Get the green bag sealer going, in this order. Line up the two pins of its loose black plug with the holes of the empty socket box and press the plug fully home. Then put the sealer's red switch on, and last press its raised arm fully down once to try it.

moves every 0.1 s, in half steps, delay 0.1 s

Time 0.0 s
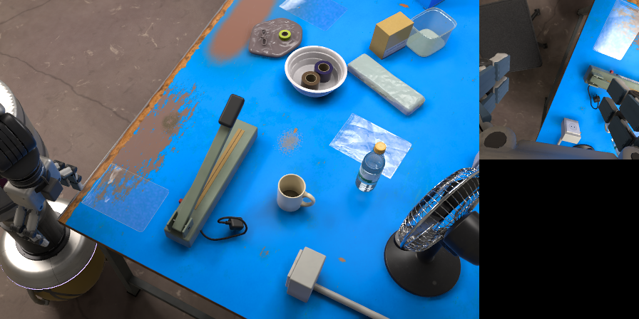C558 R403732364500600500535500594120e347632412

hold
R500504500
R500512500e500512500
R500524500e500526500
R500536500e499538501
R500546500e500544500
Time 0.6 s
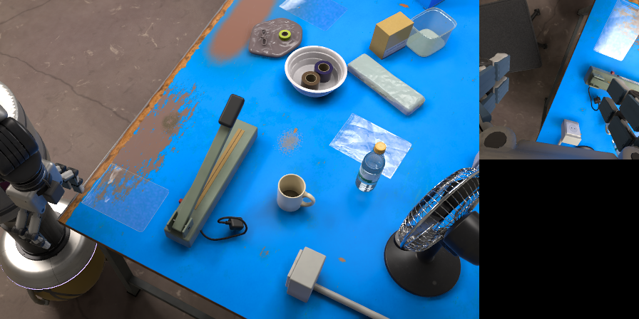C558 R403737364500600500535500594120e348636412

R500556500e503548497
R500554500e503546497
R500546500e501544499
R500542500e500542500
R500542500e500542500
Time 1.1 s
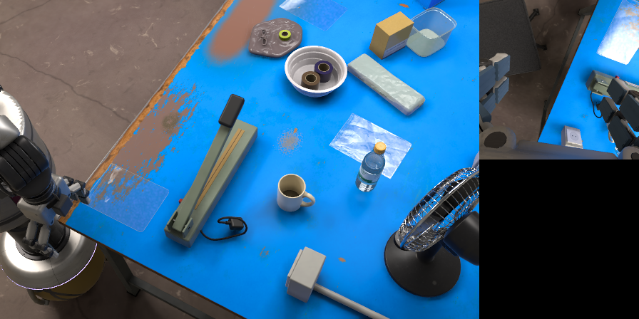C558 R403749364500600500535500594120e348646412

R500542500e500542500
R500542500e500542500
R500540500e499542501
R500540500e499542501
R500540500e499544501
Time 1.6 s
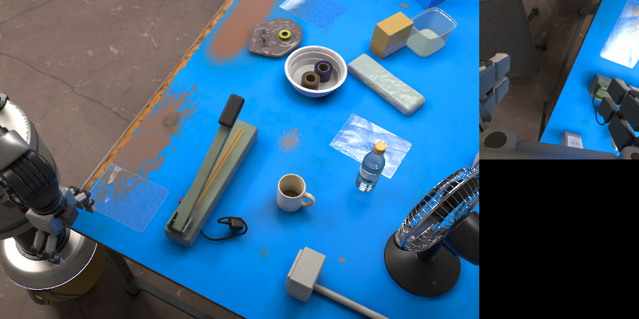C558 R403761364500600500535500594120e348659412

R500542500e500544500
R500544500e500544500
R500546500e500544500
R500544500e500544500
R500542500e500544500
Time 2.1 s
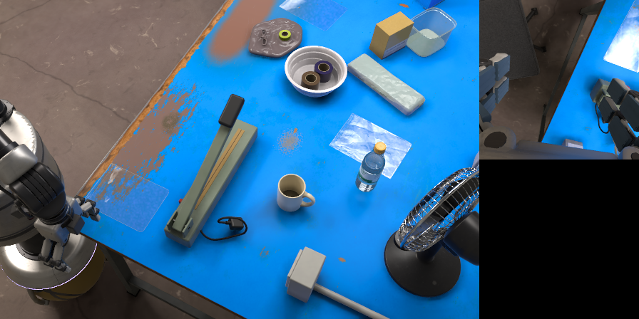C558 R403772364500600500535500594120e348670412

R500534500e497542503
R500522500e496532504
hold
hold
hold
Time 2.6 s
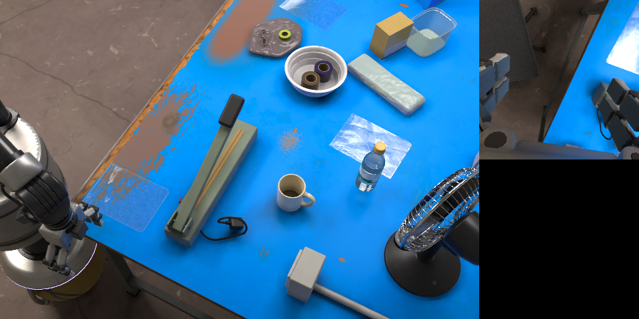C558 R403777364500600500535500594120e347677412

hold
hold
hold
R510504507499504501500
R522506515499512501500
R543510529497522503500
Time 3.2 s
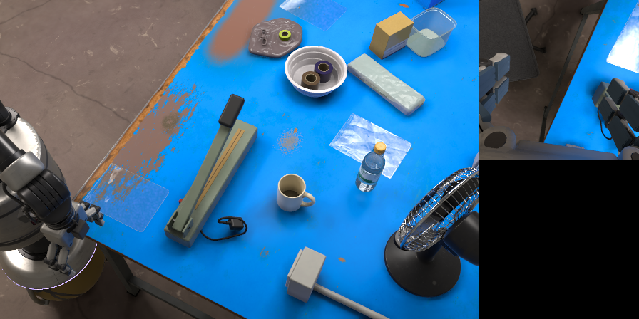C558 R404777365500600499537501593120e348677412

R558514539494530505482
R574518551491540505500
R588522560489548502464
R592522565487552498500
R592522565485554495460
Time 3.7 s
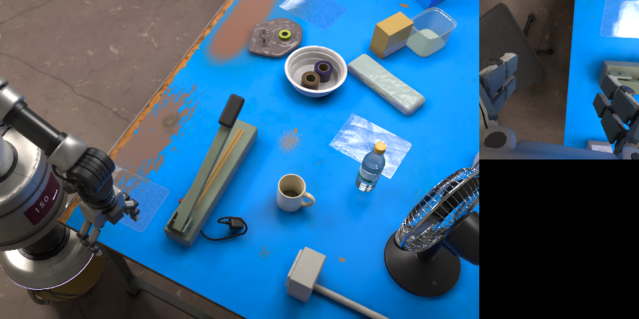C558 R422781377495600493566509575103e358680415

R595522565485556492466
R594522563485558489460
R592522562485558484467
R592524562485558481500
R595526562487560477500
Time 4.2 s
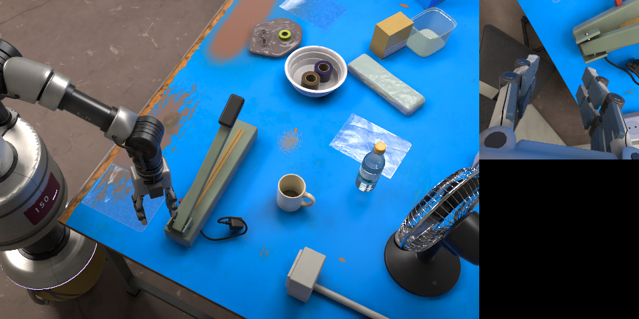C558 R446787394497598481594509532056e374688422

R596528561488562475500
R594530561490564471500
R594534558491564470500
R593540554493566466500
R593546551494566464500
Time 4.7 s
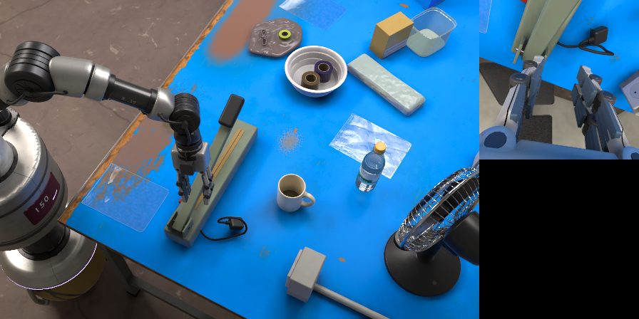C558 R473796411507595470594484471046e392705433

R590554545497568462500
R583562538499566463500
R567566523499560466500
R548564508500552470500
R527550497502538479500
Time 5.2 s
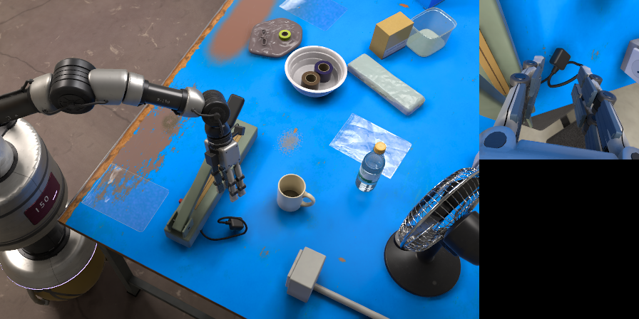C558 R491810420515591462562462431046e403723439

R513532491502524487500
R505516493500512494500
hold
hold
hold
R502508493
